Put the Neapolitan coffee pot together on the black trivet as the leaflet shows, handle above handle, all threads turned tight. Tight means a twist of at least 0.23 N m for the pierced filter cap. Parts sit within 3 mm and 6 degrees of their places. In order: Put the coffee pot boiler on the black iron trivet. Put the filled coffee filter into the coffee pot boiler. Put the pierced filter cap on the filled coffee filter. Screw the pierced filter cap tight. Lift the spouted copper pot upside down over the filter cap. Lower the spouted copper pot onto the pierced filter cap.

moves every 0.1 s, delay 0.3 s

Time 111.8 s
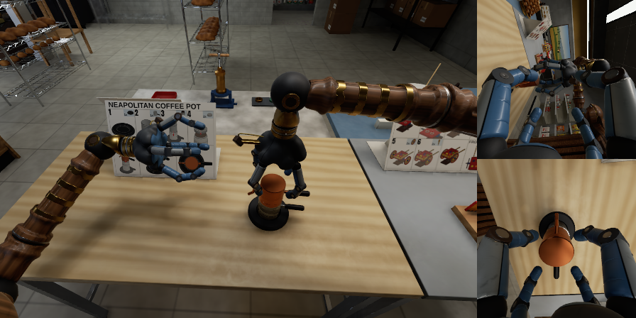C546 R529625351500600500577500563103t500439679i561499679m500561679r439500679e630560325 L474605361600500495503419559104t500562679i562500679m500438679r438500679e363640276

R501468499
R501478499
R500487499
R500494499
R501498499
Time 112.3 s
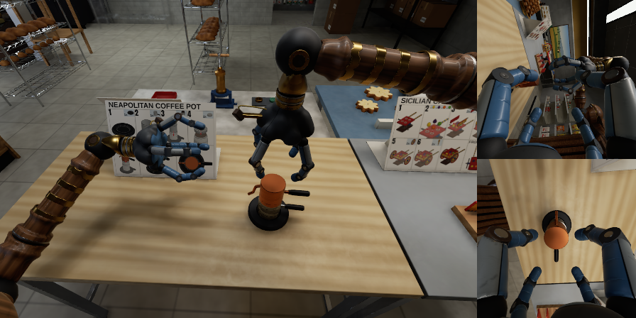C546 R529606352500600500577500563105t500438678i562499679m500562679r438500679e629550324 L474605362600500495503419559104t500562679i562500679m500438679r438500679e363640276

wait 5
R501500498
Re499498500
hold
hold
R501499499500500500500
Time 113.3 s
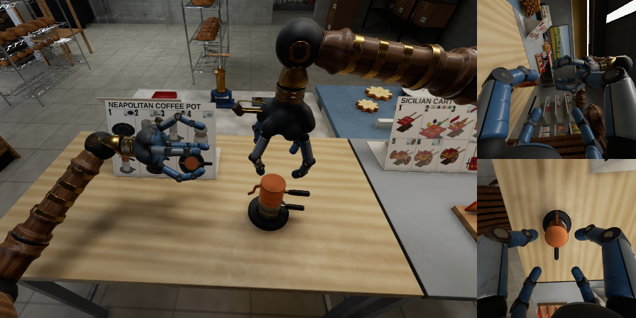C546 R529604351500600500577500563105t500438678i562499679m500562679r438500679e628548324 L474605362600500495503419559104t500562679i562500679m500438679r438500679e363640276

hold
hold
hold
hold
hold
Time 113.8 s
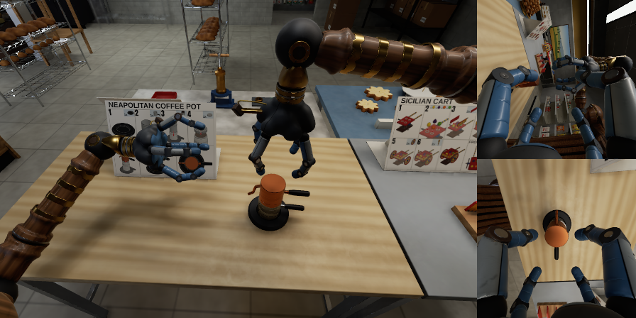C546 R529604351500600500577500563105t500438678i562499679m500562679r438500679e628548324 L474605362600500495503419559104t500562679i562500679m500438679r438500679e363640276

hold
hold
hold
hold
hold
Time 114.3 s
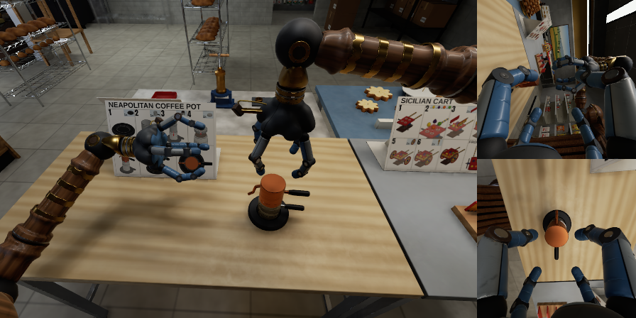C546 R529604351500600500577500563105t500438678i562499679m500562679r438500679e628548324 L474605362600500495503419559104t500562679i562500679m500438679r438500679e363640276

done
